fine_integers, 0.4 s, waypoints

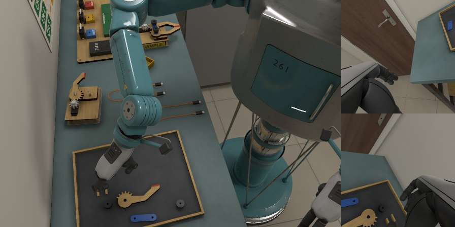R 596 -220 117, 0 -1 -100, 98 -22 0, 31, tips 16 15 108, 16 79 109, 6 44 74. L 393 194 150, 0 0 -100, -100 0 0, 96, tips 15 12 123, 21 -106 124, 4 -106 125. Base. Camera 742 67 814, -46 -36 -81, -62 79 0
59628,-22040,11727,24493,19625,-134,3144,1626,1492,10808,1581,7898,10881,645,4374,7381,39290,19447,14967,-22218,22211,6,9600,1521,1199,12310,2118,-10567,12424,410,-10620,12530,0,0,0

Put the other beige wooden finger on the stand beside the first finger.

60321,-20439,3293,24492,19623,29,3189,1617,1490,10801,1507,7944,10850,646,4369,7329,39286,19407,14987,-22217,22214,-3,9600,1521,1199,12310,2118,-10567,12424,410,-10620,12529,6,3,1
